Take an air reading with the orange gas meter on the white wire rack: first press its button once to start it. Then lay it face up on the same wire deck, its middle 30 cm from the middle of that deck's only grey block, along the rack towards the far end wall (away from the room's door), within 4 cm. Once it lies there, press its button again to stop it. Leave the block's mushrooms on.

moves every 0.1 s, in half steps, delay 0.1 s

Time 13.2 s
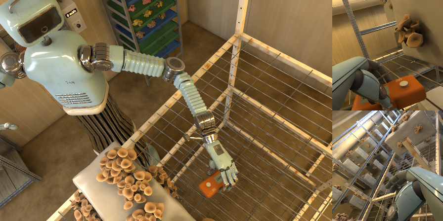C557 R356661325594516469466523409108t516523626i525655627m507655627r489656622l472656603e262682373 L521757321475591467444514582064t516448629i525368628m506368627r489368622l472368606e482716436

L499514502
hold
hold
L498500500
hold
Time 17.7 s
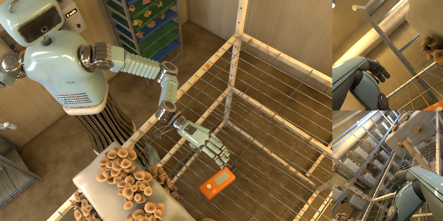C557 R356661325594515470467523409108t516523626i525655627m507655627r489656622l472656603e262682373 L515728335534589469434546560108t516478627i525345627m506345627r489344622l473345604e473729444

hold
hold
hold
hold
L498498500
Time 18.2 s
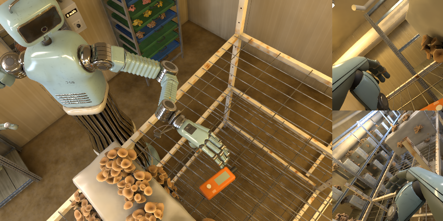C557 R356661325594516469466523409108t516523626i525655627m507655627r489656622l472656603e262682373 L515728335534589470434545560108t516478627i525345627m506345627r489344622l473345604e473728445

hold
hold
hold
hold
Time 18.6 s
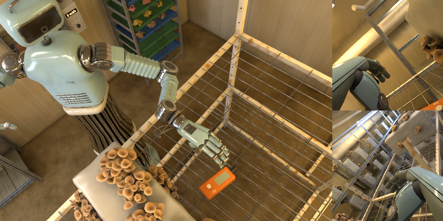C557 R356661325594516469466523409108t516523626i525655627m507655627r489656622l472656603e262682373 L515728335534589470434545560108t516478627i525345627m506345627r489344622l473345604e473728445

hold
hold
hold
hold
hold
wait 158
done
